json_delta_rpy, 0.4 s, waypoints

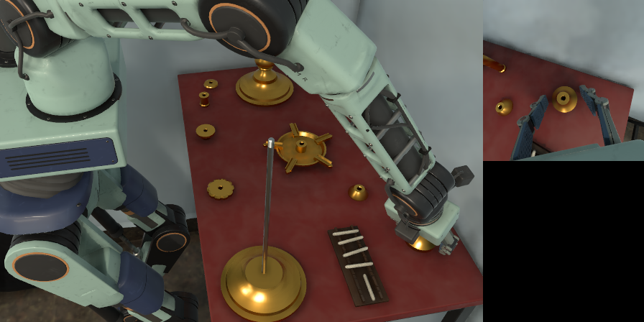R 612 -191 745, 40 29 -87, 59 -81 0, 77. Base. Camera 193 -650 1466, 12 69 -71, 99 -17 0

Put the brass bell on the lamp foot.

{"arm": {"position": {"x": -0.2, "y": 0.2, "z": 0.0}, "grip": 0.31}, "base": {"forward": -0.1, "left": -0.1, "turn_left": 0.0}}
